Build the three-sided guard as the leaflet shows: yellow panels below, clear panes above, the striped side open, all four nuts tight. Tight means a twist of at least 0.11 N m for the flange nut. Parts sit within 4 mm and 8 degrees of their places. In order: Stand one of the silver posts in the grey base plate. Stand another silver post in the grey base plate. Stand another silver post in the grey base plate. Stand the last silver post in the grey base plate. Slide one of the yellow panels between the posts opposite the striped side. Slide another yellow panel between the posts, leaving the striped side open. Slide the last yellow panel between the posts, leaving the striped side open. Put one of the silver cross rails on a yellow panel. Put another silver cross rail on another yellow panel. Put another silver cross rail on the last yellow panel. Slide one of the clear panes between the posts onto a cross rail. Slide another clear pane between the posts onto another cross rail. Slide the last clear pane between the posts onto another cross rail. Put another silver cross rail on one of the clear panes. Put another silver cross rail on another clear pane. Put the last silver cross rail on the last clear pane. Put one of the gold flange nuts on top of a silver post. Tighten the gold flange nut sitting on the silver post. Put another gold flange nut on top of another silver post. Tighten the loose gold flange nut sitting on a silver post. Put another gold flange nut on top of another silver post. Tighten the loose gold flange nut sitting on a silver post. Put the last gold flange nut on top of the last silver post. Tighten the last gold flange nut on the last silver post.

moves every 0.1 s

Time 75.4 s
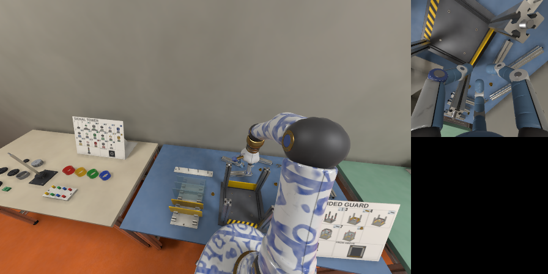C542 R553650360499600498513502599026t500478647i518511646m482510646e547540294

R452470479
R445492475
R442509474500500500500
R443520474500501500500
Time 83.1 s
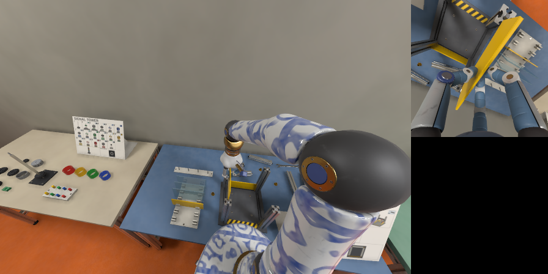C542 R527637340503600493401504515001t500488646i507505644m495504646e543533277

R501503502
R500504501501500500500
R500506499502500499500
R500508497504500499500
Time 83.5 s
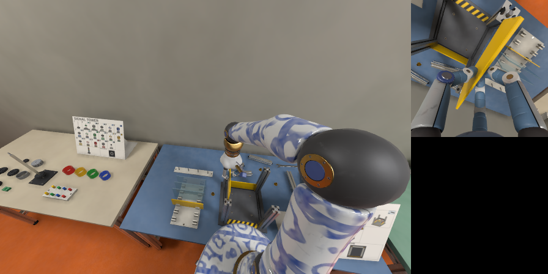C542 R527639341503600494401504516001t500488646i507504644m495504646e543533278

R499509496505500500500
R499506497
R500502499
hold
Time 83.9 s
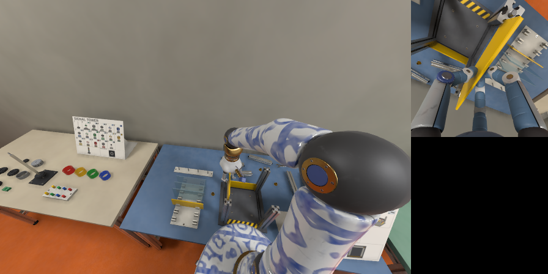C542 R527642340503600499401503516001t500488646i507505644m495504646e543533276

hold
R500509500500500499500
R500520500
R500529500501499499500
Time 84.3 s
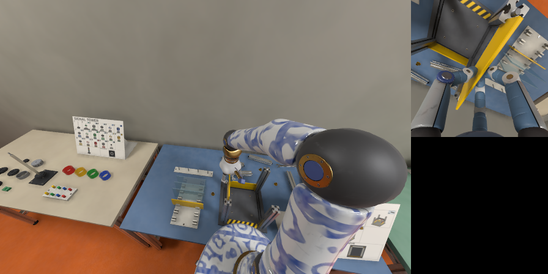C542 R527646340504600498401504516001t500488646i507504644m495504646e543534279

R500533500
R500535500
R500536500
R500536500
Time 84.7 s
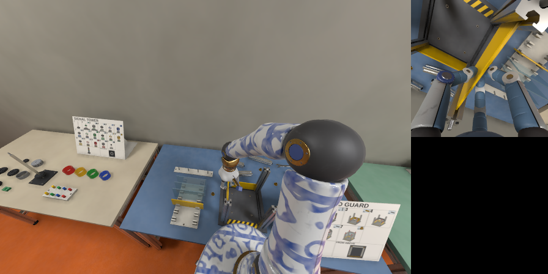C542 R527661340504600499401505515001t500488646i507505644m495504646e544538290

R500535500
R500534500
R500535500
R500535500
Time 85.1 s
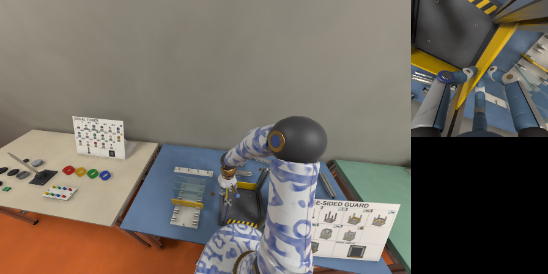C542 R527677340504600499401504515001t500488646i507505644m495504646e543545302

R500534500
R500529500
R500523500
R501516500
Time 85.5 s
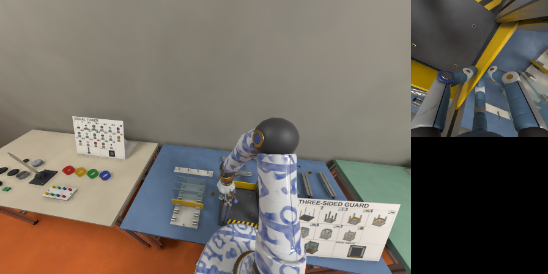C542 R527689340504600499401504515001t500488646i507505644m495504646e539552311

R500511500
R500509500
R500507500
R500504500
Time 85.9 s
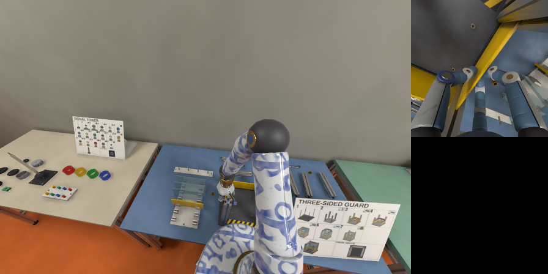C542 R527694340504600499401504515001t500488646i507505644m495504646e537555314

hold
hold
Rt500507497i494496497m506495496
R500499500t500501500i499500500m501500500
Rt500499500i501500500m499500500
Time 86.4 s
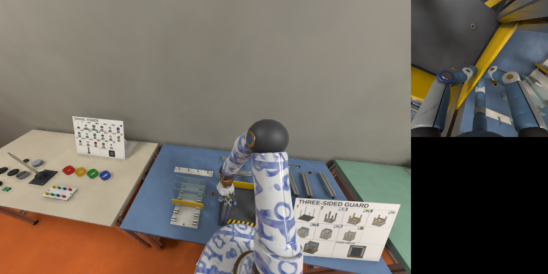C542 R527694340504600499401504515003t500487647i507505645m494505646e537555314

R501498500t500499500i501501500m499501500
R501488500t500498499i502501499m498501499
R500475500t500502499i499499499m501499499
R499459499500502500500t500496500i504502500m496502500
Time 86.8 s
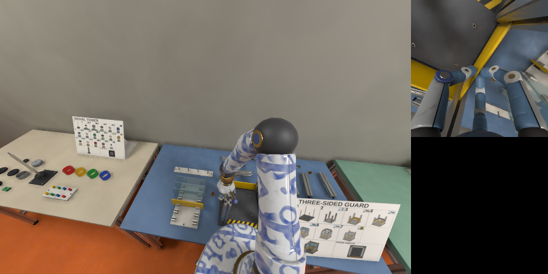C542 R527687340504600500401504515005t500486646i509506644m493506646e539551311

R498446499500505500500t500492500i509504501m489505500
R493440499500509501500i509505502m488505501
R484441498500514502500
R469453495500524503500i504502501
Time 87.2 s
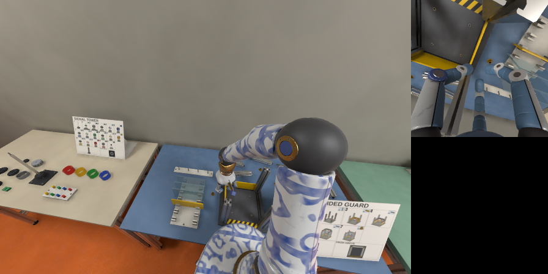C542 R522662339503600501405503532025t500478646i517510646m482510646e542539292

R457469493500533503500i502501501
R453489493501538504500
R452504493502541504500
R454514493503542504500
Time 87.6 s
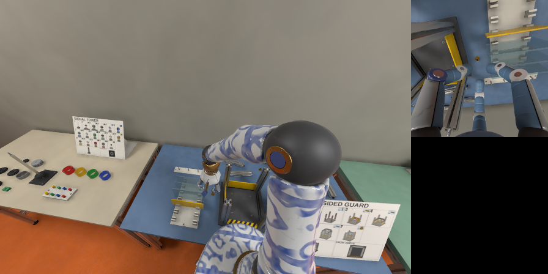C542 R503659336499600503437497578027t500478646i519511647m481511647e535537287

R454520493503541503500
R453526492504541503500
R453531492504540502500
R456536493504535501500
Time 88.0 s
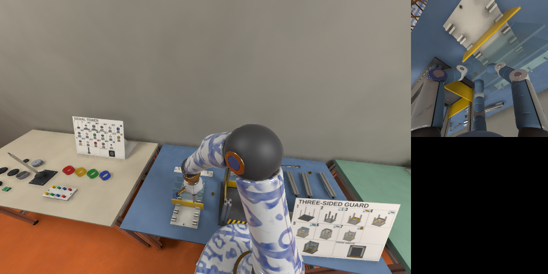C542 R483670333500600508491492599027t500478646i519511647m481511647e519542291

R462540494504528501500
R475536496503518501500
R488527498502508501500
R496515499501503500500
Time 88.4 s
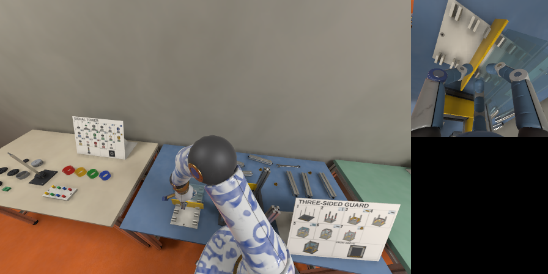C542 R474684332502599511514489598027t500478646i519511647m481511647e502551294

hold
hold
R501500500
hold
hold
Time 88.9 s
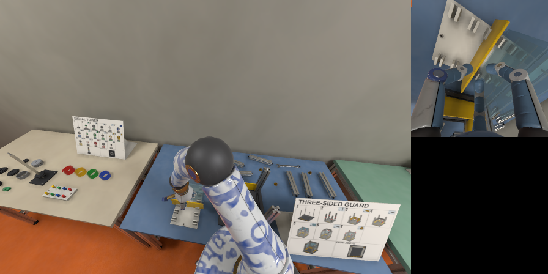C542 R474684332503599512514488598027t500478646i519511647m481511647e501552294

R500506501500500501500
R500513502t500502500i497498500m502499500
R500518502t500504500i496497500m504498500
R500519502i495497500
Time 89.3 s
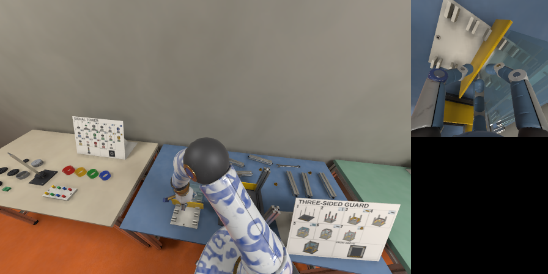C542 R474688333502599511514488598025t500479646i518510647m482510647e499555297

R501517501t500504501i495497500m504498500
R501513501t500504501i495497500m504497500
R500507501t500504500i495497500m504497500
Rt500506500i495497500m504497500
